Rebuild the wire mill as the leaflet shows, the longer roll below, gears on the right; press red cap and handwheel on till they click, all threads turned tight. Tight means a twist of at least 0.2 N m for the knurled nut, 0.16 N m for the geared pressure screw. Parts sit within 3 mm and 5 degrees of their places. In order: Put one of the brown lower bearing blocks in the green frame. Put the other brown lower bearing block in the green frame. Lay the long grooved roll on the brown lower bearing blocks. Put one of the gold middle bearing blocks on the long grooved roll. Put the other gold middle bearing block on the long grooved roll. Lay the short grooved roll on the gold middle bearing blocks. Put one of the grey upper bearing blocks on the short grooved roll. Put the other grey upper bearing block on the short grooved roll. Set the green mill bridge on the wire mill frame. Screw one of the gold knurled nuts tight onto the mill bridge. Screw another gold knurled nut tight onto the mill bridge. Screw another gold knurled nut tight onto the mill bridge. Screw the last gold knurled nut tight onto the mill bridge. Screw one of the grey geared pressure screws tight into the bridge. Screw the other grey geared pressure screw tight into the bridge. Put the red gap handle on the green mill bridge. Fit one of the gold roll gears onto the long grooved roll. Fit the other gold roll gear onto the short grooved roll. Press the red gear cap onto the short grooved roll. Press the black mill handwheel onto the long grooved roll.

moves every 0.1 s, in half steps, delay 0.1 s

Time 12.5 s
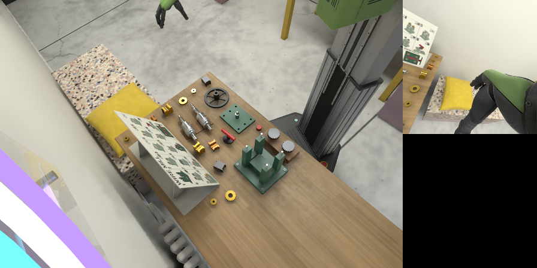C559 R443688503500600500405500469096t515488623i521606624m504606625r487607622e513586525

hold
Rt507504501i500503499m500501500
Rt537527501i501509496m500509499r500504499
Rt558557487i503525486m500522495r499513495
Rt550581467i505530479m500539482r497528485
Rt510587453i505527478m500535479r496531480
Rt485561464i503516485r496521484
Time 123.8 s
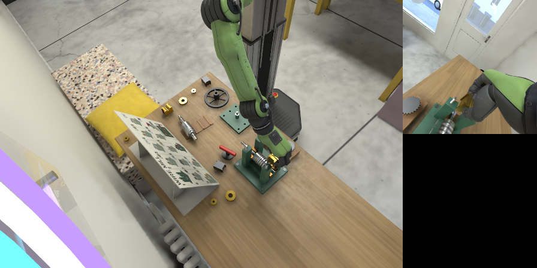C559 R537713346501600498566498425025t515527624i520567625m504567625r488567622e497612408

R500500500498500501500
hold
Rt502523493i501485496r499497499
hold
hold
hold
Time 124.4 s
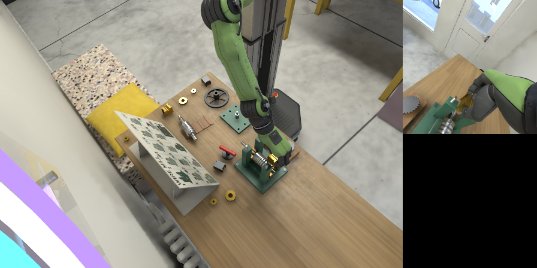C559 R537713346500600497566498425026t515526624i522567625m504567625r487567622e497612408

hold
hold
R503498501
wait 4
R501500502
R501502502e502504499
R503506501e502508499
R502506499e503510498
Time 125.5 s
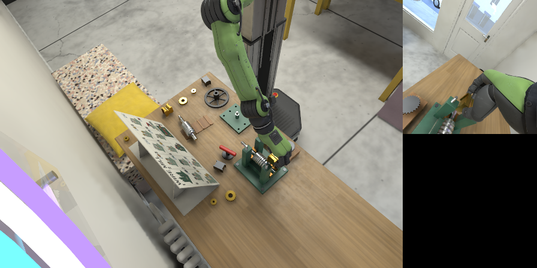C559 R537714346500600497566498425026t515526624i522566625m504567625r487567622e497612408

R502506499e503508498
R500506500e503508498
R501506502e502508499
R501506502e502508499
R500504500e502508499
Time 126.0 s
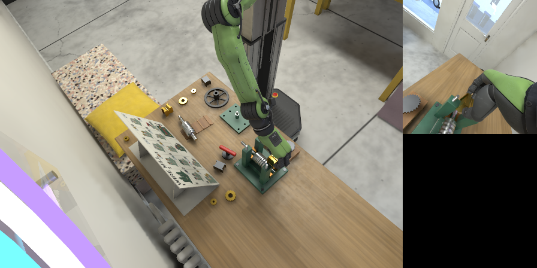C559 R537716346500600497566498425026t515526624i522566625m504567625r487567622e497615408

R500504500m501495499r501498500e503506498
Re503504498
hold
hold
R503500501i498485495r500496499
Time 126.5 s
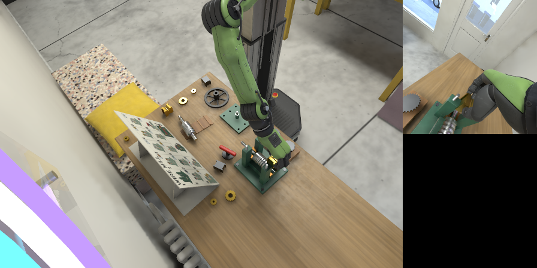C559 R537717346500600497566498425026t515526624i522567626m505567626r487567622e497616408

R503510501e502512499
R503526501e502528499
R503542501e503538498
R502552499e507544496
R502554499e507544496
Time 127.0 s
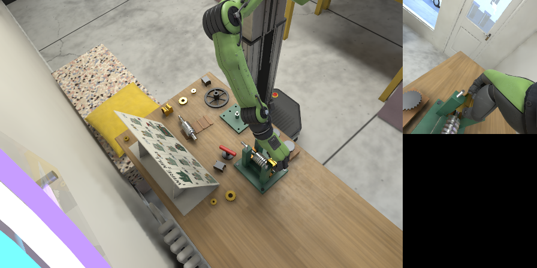C559 R537724346500600497566498425026t515526624i520567625m505567626r487567622e497621408

R502550499e503544498
R502542499e500544500
R502530499e497538502
hold
R503500501500500500500
